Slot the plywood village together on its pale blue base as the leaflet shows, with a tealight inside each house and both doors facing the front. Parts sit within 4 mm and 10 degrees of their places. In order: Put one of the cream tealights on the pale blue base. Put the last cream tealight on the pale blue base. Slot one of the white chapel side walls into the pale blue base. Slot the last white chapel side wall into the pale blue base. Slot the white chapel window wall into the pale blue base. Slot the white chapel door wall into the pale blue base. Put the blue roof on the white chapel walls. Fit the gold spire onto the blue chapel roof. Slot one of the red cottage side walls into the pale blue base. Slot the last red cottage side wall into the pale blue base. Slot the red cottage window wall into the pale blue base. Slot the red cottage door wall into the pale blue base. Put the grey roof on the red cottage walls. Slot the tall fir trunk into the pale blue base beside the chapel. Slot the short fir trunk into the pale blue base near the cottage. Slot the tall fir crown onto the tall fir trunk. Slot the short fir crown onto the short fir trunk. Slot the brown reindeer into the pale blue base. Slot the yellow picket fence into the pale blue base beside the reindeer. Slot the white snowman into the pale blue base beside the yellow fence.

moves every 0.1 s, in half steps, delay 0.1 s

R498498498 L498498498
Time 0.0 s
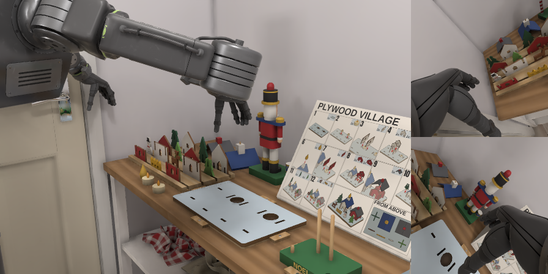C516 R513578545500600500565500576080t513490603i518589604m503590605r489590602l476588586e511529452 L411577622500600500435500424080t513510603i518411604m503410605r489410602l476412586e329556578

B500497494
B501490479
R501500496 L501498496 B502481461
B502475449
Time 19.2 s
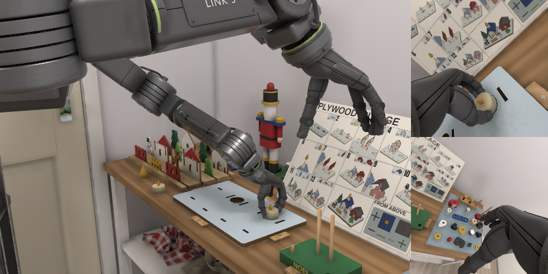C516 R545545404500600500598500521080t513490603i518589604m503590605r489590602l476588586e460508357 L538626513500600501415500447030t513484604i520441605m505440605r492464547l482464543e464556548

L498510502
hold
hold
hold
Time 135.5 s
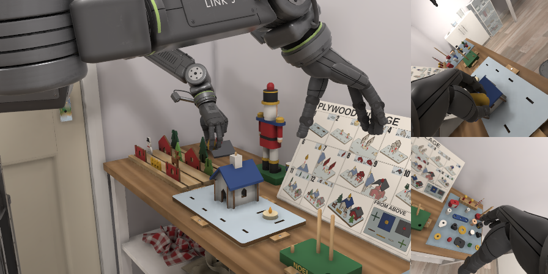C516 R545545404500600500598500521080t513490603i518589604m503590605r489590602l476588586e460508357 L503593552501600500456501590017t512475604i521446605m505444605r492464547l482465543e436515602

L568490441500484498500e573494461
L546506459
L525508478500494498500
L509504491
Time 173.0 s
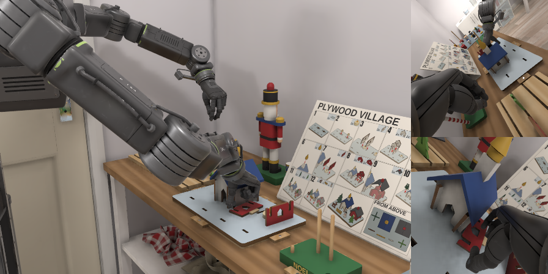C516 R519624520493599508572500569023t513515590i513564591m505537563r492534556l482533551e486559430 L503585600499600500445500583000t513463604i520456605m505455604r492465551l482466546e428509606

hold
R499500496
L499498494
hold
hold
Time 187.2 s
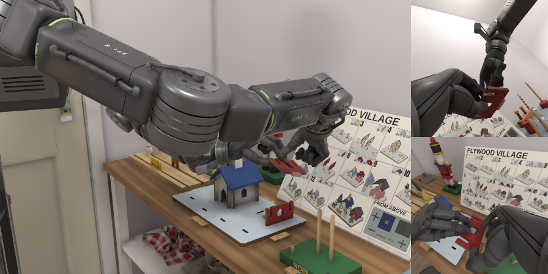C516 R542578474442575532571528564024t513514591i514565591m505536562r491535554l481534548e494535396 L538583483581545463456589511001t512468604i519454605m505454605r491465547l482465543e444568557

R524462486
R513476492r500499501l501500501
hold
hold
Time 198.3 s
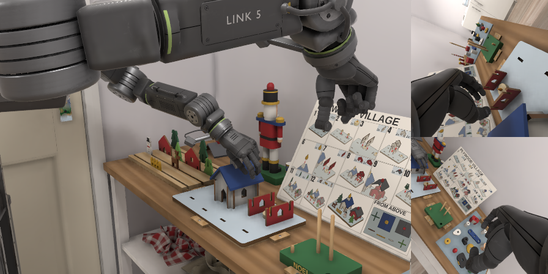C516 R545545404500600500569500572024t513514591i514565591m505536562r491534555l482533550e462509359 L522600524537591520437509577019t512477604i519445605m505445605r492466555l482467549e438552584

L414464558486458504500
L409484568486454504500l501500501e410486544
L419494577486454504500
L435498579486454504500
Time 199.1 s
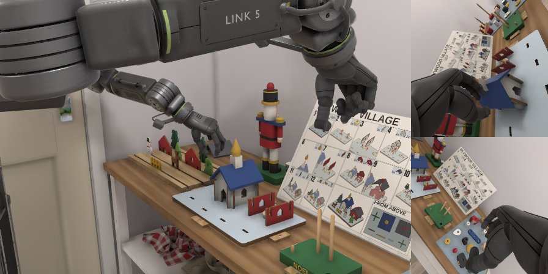C516 R545545404500600500569500572024t513514591i514565591m505536562r491534555l482533550e463509359 L501596547523595520408515537019t512477604i519445605m505445605r492466555l482467550e415547596

L474498609486454504500
L474498611486454504500
L474498611486454504500
L474498611486454504500
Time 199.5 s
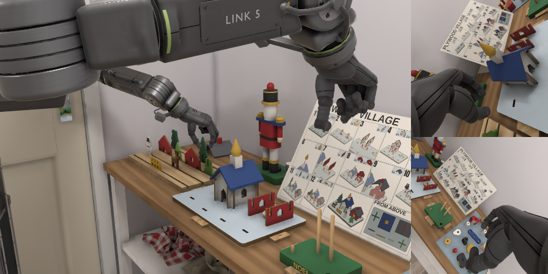C516 R545545405500600500569500572024t513514591i514565591m505536562r491534555l482533550e463509359 L497596565516597517402514510019t512477604i519445605m505445605r492466555l482467550e406539600

L474500611486454504500
L474498611486454504500
L476498609486454504500
L477498603486454502500
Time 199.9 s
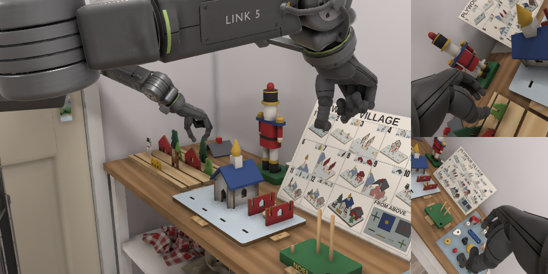C516 R545545405500600500569500572024t513514591i514565591m505536562r491534555l482533550e463509359 L492596585509599511403511480019t512477604i519445605m505445605r492466555l482467550e400528605

L478504594488456504500
L480512584488460504500
L481524578490466503500
L483538573492472501500
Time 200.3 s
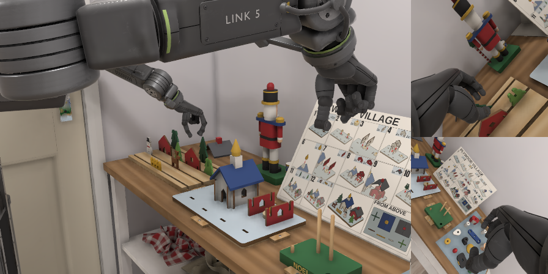C516 R545545405500600500569500572024t513514591i514565591m505536562r491534555l482533550e463509359 L489597598505600506409507459019t512477604i519445605m505445605r492466555l482467550e399523606

L482552566494478501500e504514497
L484558555496482501500e505528493
L488548540496488501500
L493530521
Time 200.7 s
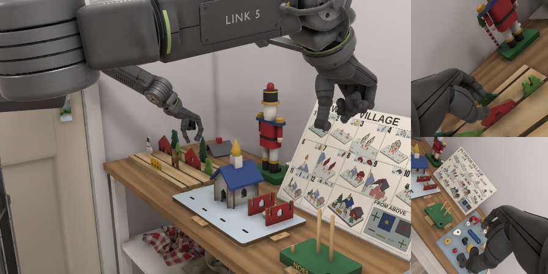C516 R545545405500600500569500572024t513514591i514565591m505536562r491534555l482533550e463509359 L486607610504600503416505447019t512477604i519445605m505445605r492466555l482467550e399526605

hold
hold
hold
L498498500
L498500500
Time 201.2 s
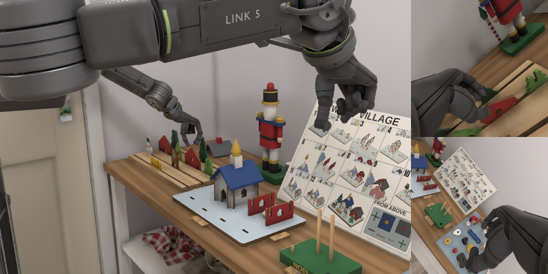C516 R545545405500600500569500572024t513514591i514565591m505536562r491534555l482533550e463509359 L486609611504600502416504446019t512477604i519445605m505445605r492466555l482467550e399527605

L498512500
L498526500500498502500
L498536500
L500534500
L500524500
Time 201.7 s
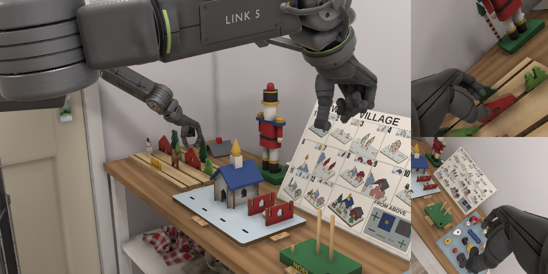C516 R545545405500600500569500572024t513514591i514565591m505536562r491534555l482533550e463509359 L486612611503600502416504445019t512477604i519445605m505445605r492466555l482467550e400530604

L498512500
L498504498
hold
hold
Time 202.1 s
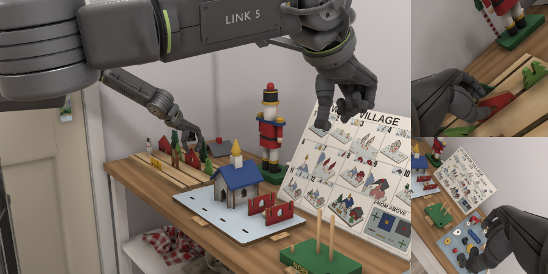C516 R545545405500600500569500572024t513514591i514565591m505536562r491534555l482533550e463509359 L486615611503600502417504445019t512477604i519445605m505445605r492466555l482467550e400533603

Lt500498500i501502500m500502500
Lt500496500i501504500m500504500
Li500504500
Lt500496500i500505500m500504500
Lt500497500i500505500m500504500
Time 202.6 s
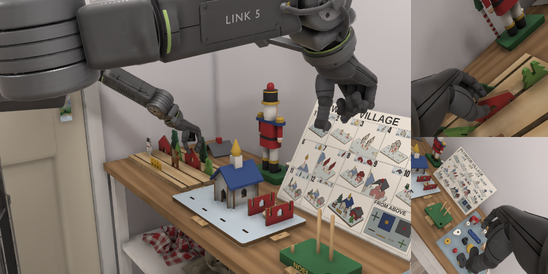C516 R545545405500600500569500572024t513514591i514565591m505536562r491534555l482533550e463509359 L486615611503600502417504445012t512473604i520449605m505449605r492466555l482467550e400533603

Lt500497500i500505500m500504500
Lt500497500i500505500m500504500
Lt500497500i500505500m500504500
Lt500496500i500505500m500504500
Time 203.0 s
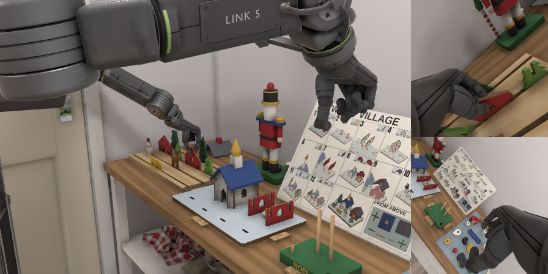C516 R545545405500600500569500572024t513514591i514565591m505536562r491534555l482533550e463509359 L486615611503600502417504445005t512471604i520454606m505453605r492466555l482467550e400533603

Lt500501500i500500499m500505500
Lt501496499i499503499m500501500
Lt501489496i498506497m500503497r500500498l500500499
Lt502481493i498508497m500505496l500500498
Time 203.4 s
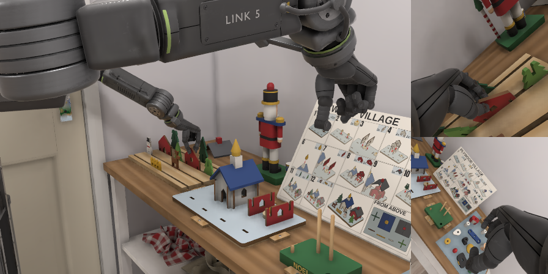C516 R545545405500600500569500572024t513514591i514565591m505536562r491534555l482533550e463509359 L486615611503600502417504445003t513471605i520455606m505455606r492466555l482467550e400533603

Lt502481493i498509497m499507496r500500497
L498498500i497509496l501500498
L498490500i497510496r500500498l501500498
L498482500t502483493r500500498
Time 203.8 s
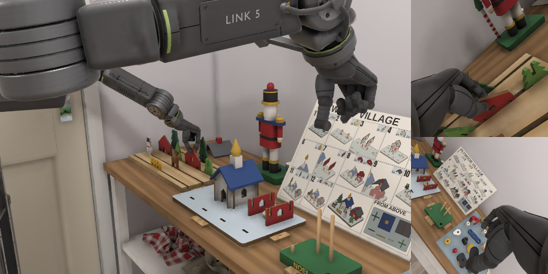C516 R545545405500600500569500572024t513514591i514565591m505536562r491534555l482533550e463509359 L486615611503600502417504445001t512469604i520456606m504455605r492466552l483467547e400533603

L498474500r500500498l500500498
L498468498
L498462500r500500498l500500498
L498462498
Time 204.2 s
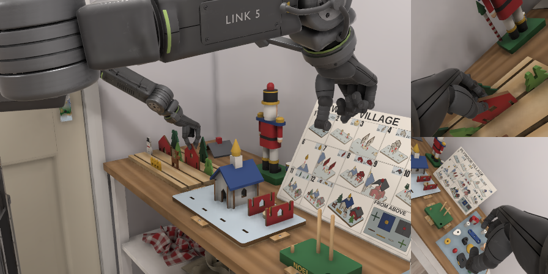C516 R545545405500600500569500572024t513514591i514565591m505536562r491534555l482533550e463509359 L486610611503600502417504445001t512469604i520456606m504455605r492466550l482467545e400529604

L498472500
Lr500499498l500499499
L498492500
hold
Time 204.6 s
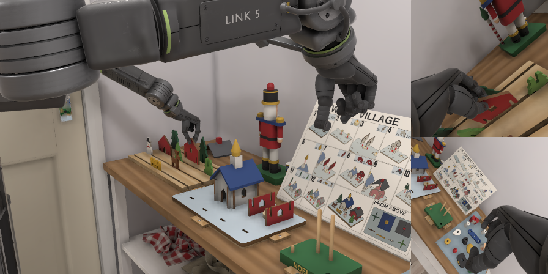C516 R545545405500600500569500572024t513514591i514565591m505536562r491534555l482533550e463509359 L486607611503600502417504445001t512469604i520456606m504455605r492466548l482466544e399526605

hold
hold
L498470500
L498440500
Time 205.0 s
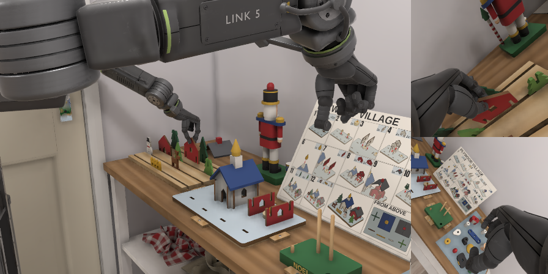C516 R545545405500600500569500572024t513514591i514565591m505536562r491534555l482533550e463509359 L486606611503600502417504445001t512469604i520456606m504455605r492466548l482466544e399526605

L498422500
L498424498
L498448498
L498472498
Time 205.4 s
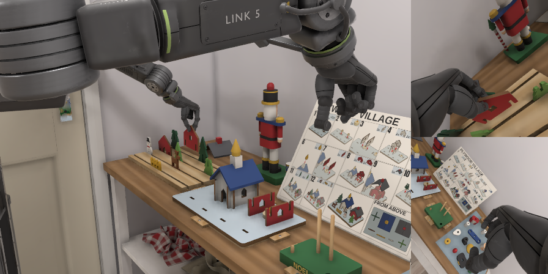C516 R545545405500600500569500572024t513514591i514565591m505536562r491534555l482533550e463509359 L486595611503600503417504445001t512469604i520456606m504455605r492466548l482466544e399517607

hold
hold
hold
L507470483
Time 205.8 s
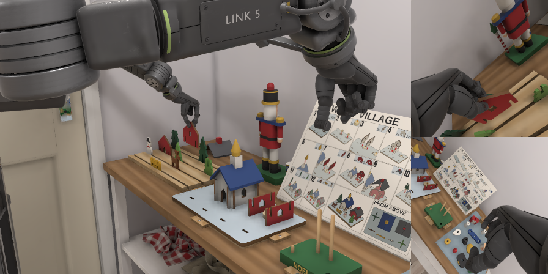C516 R545545405500600500569500572024t513514591i514565591m505536562r491534555l482533550e463509359 L486593611503600502417504445001t512469604i520456606m504455605r492466548l482466544e399514607

L519444465
L533428440
L545432422
L553448409500500498500
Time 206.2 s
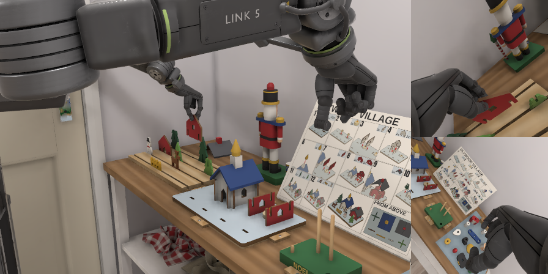C516 R545545405500600500569500572024t513514591i514565591m505536562r491534555l482533550e463509359 L490585605503600502417504445001t512469604i520456606m504455605r492466548l482466544e399514607

L559468398t501484494r500499499l500499499
L563484393
L564494391500500498500e583606461
L564496391e595580459
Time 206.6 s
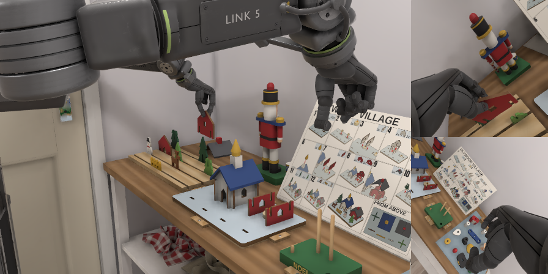C516 R545545405500600500569500572024t513514591i514565591m505536562r491534555l482533550e463509359 L501579586504600502417504445001t512469604i520456606m504455605r492465547l482465543e410534603

L564498387e609536469
L566498387e623482483
L564498389500500498500e636436489
L563496393e641414483
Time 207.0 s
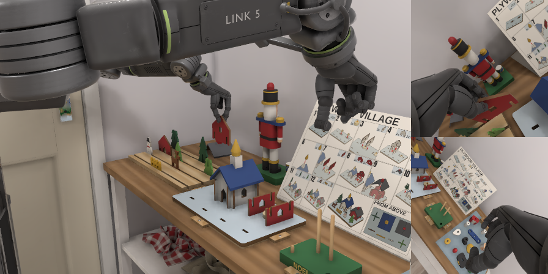C516 R545545405500600500569500572024t513514591i514565591m505536562r491534555l482533550e463509359 L511580569504600502417504445001t511469604i520456605m504455605r492465547l482465543e424538599

L561496398500500498500e639412467
L562496400500500498500e632422450
L561496398e624436435
L561496396500500498500e616450422
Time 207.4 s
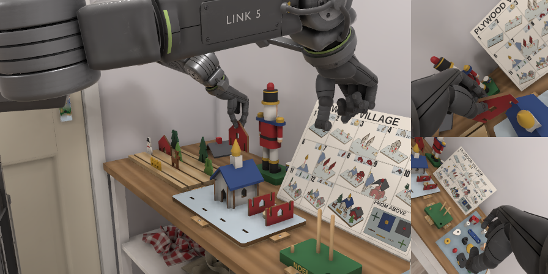C516 R545545405500600500569500572024t513514591i514565591m505536562r491534555l482533550e462509359 L523580552505600502417505444001t511469604i520456605m504455605r492465547l482465543e447525595

L561500396e606456413
L558508400e595464407
L553518407500500498500e583470405
L545530422t503483493r499499500e569474409
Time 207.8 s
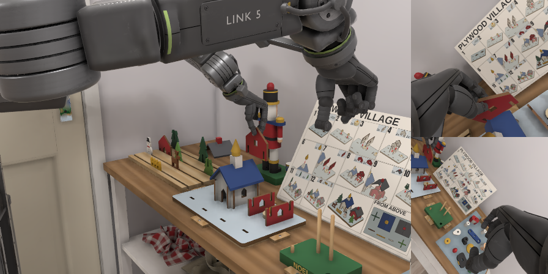C516 R545545404500600500569500572024t513514591i514565591m505536562r491534555l482533550e462509359 L534581533505600502417506444001t511469604i520456605m504455605r492465547l482465543e469516577

L537538436e556482415
L527546451e543494425
L522548460e531508437
L517552467e522524446
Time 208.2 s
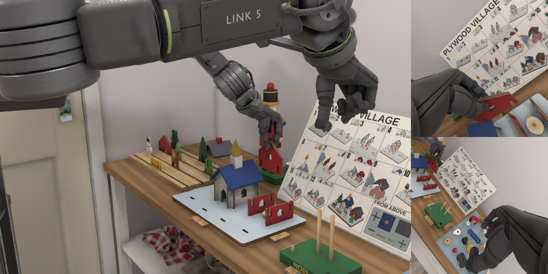C516 R545545404500600500569500572024t513514591i514565591m505536562r491534555l482533550e462509359 L540587524506600502417506444001t512469604i520456606m504455605r491464547l482465543e475514567

L516552471500500498500e515532453
L514552474e511538456
L513546476e506544461
L507532483e502536473
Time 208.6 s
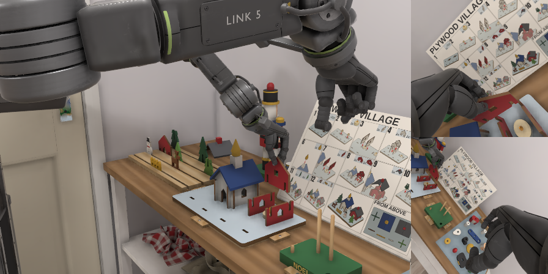C516 R545545404500600500569500572024t513514591i514565591m505536562r491534555l482533550e462510359 L543597518506600502417506444001t512469604i520456606m504455605r491464547l482465543e479520557

L503516491
hold
hold
L496500503
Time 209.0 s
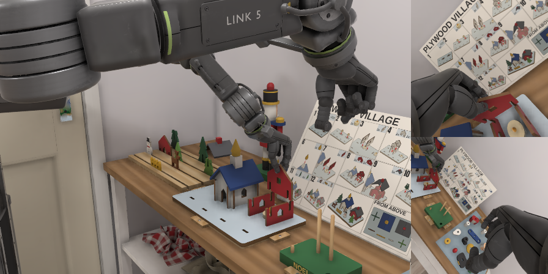C516 R545545404500600500569500572024t513514591i514565591m505536562r491534555l482533550e462510359 L544599517506600502417507444001t512469604i520456606m504455605r491464547l482465543e479522556

hold
L496502503500496500500
L498506502500492500500
L498510502500492500500
L498512502500494500500
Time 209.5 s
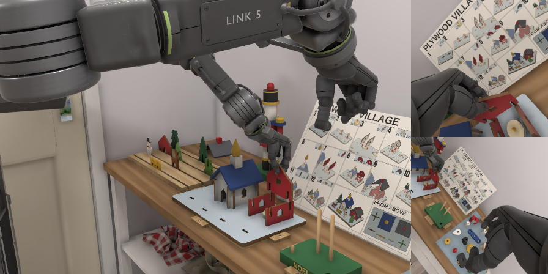C516 R545545404500600500569500572024t513514591i514565591m505536562r491534555l482533550e462510359 L544600517506600502419507442001t512469604i520456606m504455605r491464547l482465543e479523555

L498514502
L498516502
L496514501
hold
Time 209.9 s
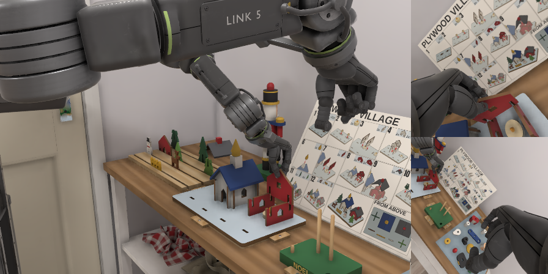C516 R545545404500600500569500572024t513514591i514565591m505536562r491534555l482533550e462510359 L544603517506600503420506441001t512469604i520456606m504455605r491464547l482465543e479525554

hold
hold
hold
L498504502498500500500
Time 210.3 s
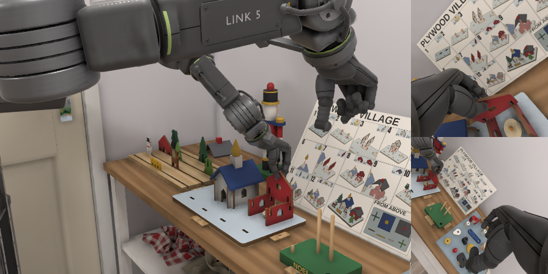C516 R545545404500600500569500572024t513514591i514565591m505536562r491534555l482533550e462510359 L544604517506600503420507441001t512469604i520456606m504455605r491464547l482465543e479526554

L498510502496500501500
L498516502
L498518502
L496514503
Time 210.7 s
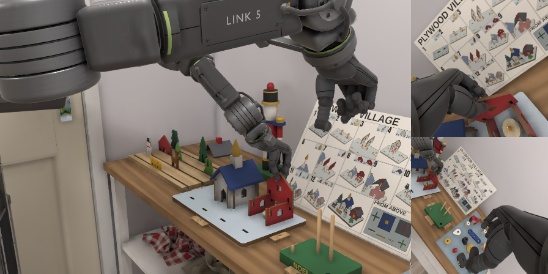C516 R545545404500600500569500572024t513514591i514565591m505536562r491534555l482533550e462510359 L544605517506600501420505440001t512469604i520456605m504455605r491464547l482465543e479526554

hold
hold
hold
L498502502
hold
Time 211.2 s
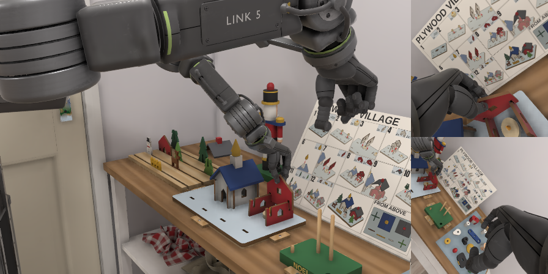C516 R545545404500600500569500572024t513514591i514565591m505536562r491534555l482533550e462510359 L544607517506600501420505440001t512469604i520456606m504455605r491464547l482465543e478528553

hold
L498502500503502504500
L498502500507502505500
L500502500509500505500
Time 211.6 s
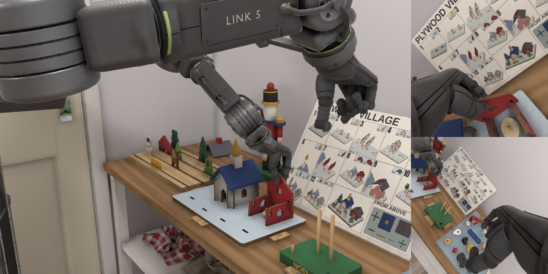C516 R545545404500600500569500572024t513514591i514565591m505536562r491534555l482533550e462510359 L544607517505600502420505441001t512469604i520456606m504455605r491464547l482465543e478528553

L500502498509500505500
hold
hold
Li497510496m500508496
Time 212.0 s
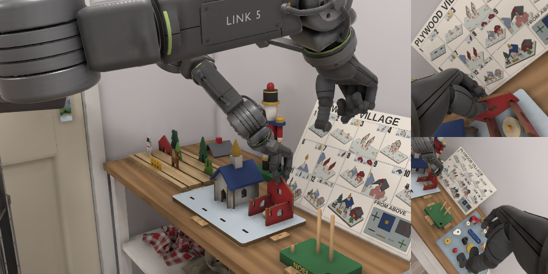C516 R545545404500600500569500572024t513514591i514565591m505536562r491534555l482533550e462510359 L545607517502600506419505441001t512469604i520456606m504455605r491464547l482465543e479528550

hold
hold
L498500502502500502500
L498498502505500503500
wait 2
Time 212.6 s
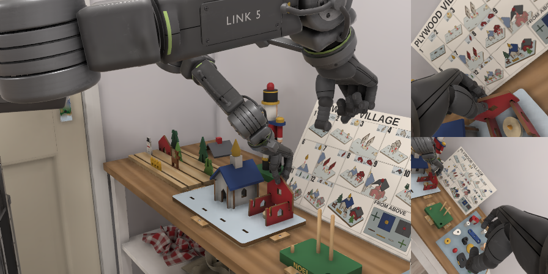C516 R545545404500600500569500572024t513514591i514565591m505536562r491534555l482533550e462510359 L545607517501600507419505441001t512469604i519456606m504455605r491464547l482465543e479528550

hold
Lt503480492i497512495m500510495
Lt504473487i496515492m500513492
L496502503t505472486i497516492m500514491
L494508503t505471485i497516492m500515491
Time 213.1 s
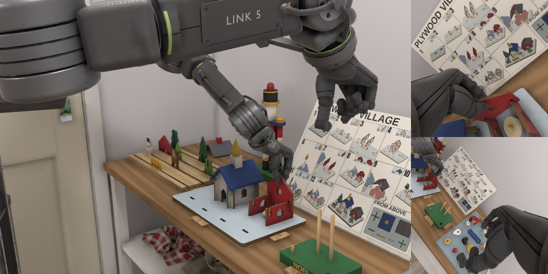C516 R545545404500600500569500572024t513514591i514565591m505536562r491534555l482533550e462510359 L545607517501600508419505441000t512469604i521457605m505455605r491464547l482465543e479528549

L494510501i495516492m499513492
L496512501
L496510501
hold
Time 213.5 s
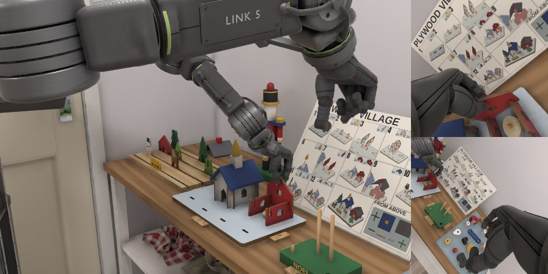C516 R545545404500600500569500572024t513514591i514565591m505536562r491534555l482533550e462510359 L544608517501600508419506441000t512468604i519457605m505455605r491464547l482465543e479529549

hold
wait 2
L498508502
L498508500
L498508500
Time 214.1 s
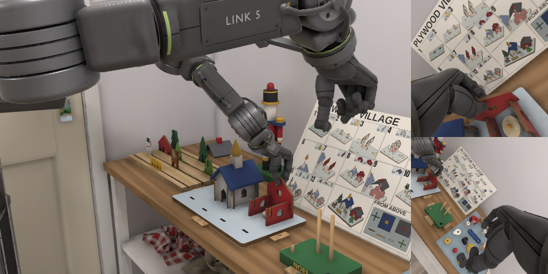C516 R545545404500600500569500572024t513514591i514565591m505536562r491534555l482533550e463510359 L544608517501600508419506441000t512468604i519457605m505455605r491464547l482465543e479529549

hold
L495508505
L493510509
hold
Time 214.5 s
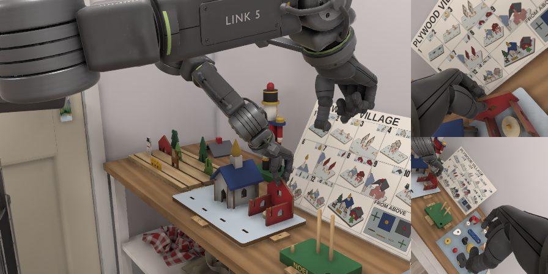C516 R545545404500600500569500572024t513514591i514565591m505536562r491534555l482533550e463510359 L545608516501600508419506441000t512468604i519456605m505455605r491464547l482465543e479529548

L493510509
L495510505
L496510503
hold
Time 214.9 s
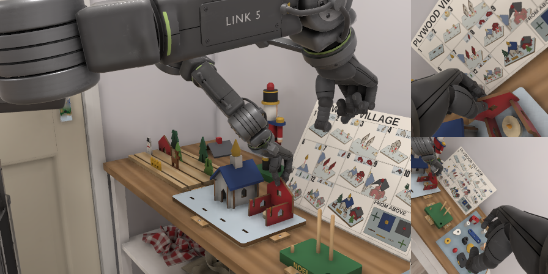C516 R545545404500600500569500572024t513514591i514565591m505536562r491534555l482533550e463510359 L544609517501600508419506441000t512468604i519456605m505455605r491464547l482465543e479529549

hold
hold
hold
L496512501
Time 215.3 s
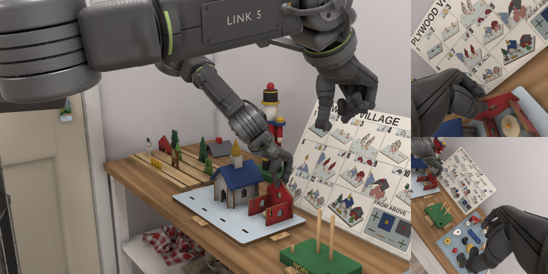C516 R545545404500600500569500572024t513514591i514565591m505536562r491534555l482533550e462510359 L544609517501600508419505441000t512468604i519456605m505455605r491464547l482465543e479530549

L498522500e499510482
L498526500
L498526502
hold
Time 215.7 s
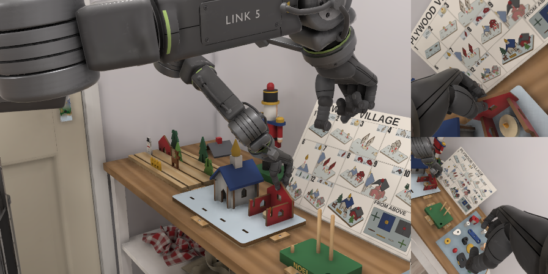C516 R545545404500600500569500572024t513514591i514565591m505536562r491534555l482533550e462509359 L544611517501600508419505441000t512468604i519456605m505455604r491464547l482465543e479530547

hold
hold
hold
L496508503
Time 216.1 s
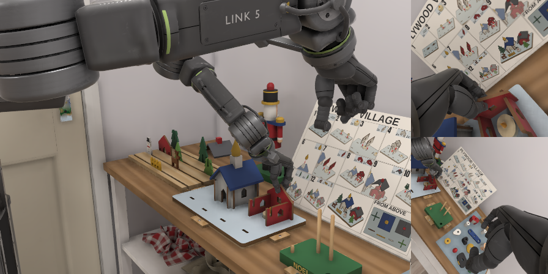C516 R545545404500600500569500572024t513514591i514565591m505536562r491534555l482533550e463509359 L544613516501600508419506441000t512468604i519457605m505455604r491464547l482465543e479531546

hold
Lt502485495i499508497m499507497
L496504503t501500500i500501500m500501500
L496502503t500501500i500499500m500499500
L498500502t500501500i500498500m501498500
L498488502t500501499i500498499m500498499
